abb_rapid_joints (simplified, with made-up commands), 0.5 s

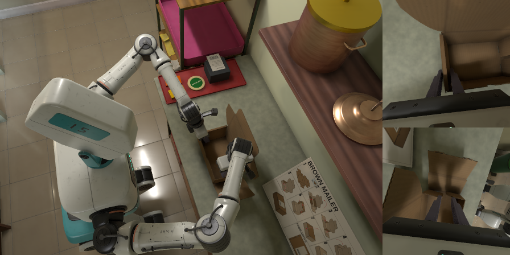R joints 110 19 -112 80 -66 80 -38, 507 -96 80, -4 0 -100, -100 -5 4, 32. L joints 108 32 -113 112 -97 65 -96, 479 104 33, 28 -6 -96, 5 -100 8, 23. Torso joints 204. Base. Camera 229 -395 1215, 15 43 -89, 96 -29 2
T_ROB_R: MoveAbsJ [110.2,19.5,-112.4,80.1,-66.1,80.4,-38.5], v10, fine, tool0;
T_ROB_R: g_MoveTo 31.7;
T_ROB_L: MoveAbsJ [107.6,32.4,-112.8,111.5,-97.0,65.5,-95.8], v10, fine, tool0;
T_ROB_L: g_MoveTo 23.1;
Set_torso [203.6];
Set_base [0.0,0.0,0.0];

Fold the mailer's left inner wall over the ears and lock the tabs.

T_ROB_R: MoveAbsJ [111.2,20.3,-112.6,80.9,-67.0,79.8,-36.3], v30, fine, tool0;
T_ROB_R: g_MoveTo 42.7;
T_ROB_L: MoveAbsJ [107.2,29.0,-115.0,112.8,-102.9,66.5,-93.0], v30, fine, tool0;
T_ROB_L: g_MoveTo 33.1;
Set_base [0.1,0.0,0.0];
